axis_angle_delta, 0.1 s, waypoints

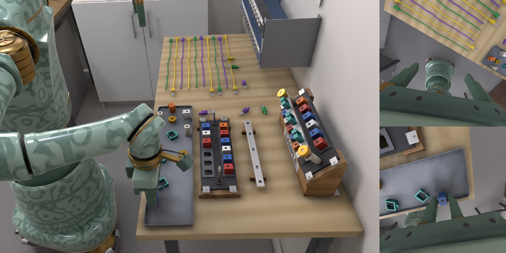R 370 -527 35, -2 0 -100, -30 -95 0, 26. L 457 48 228, 0 0 -100, 0 -100 0, 110. Camera 360 -968 625, 18 72 -67, 96 -27 -4

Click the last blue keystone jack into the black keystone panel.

right position: 0.0 0.0 0.0; rotation: -0.17 -0.93 0.32 0.9; gripper: 0.0
left position: 0.0 0.0 0.0
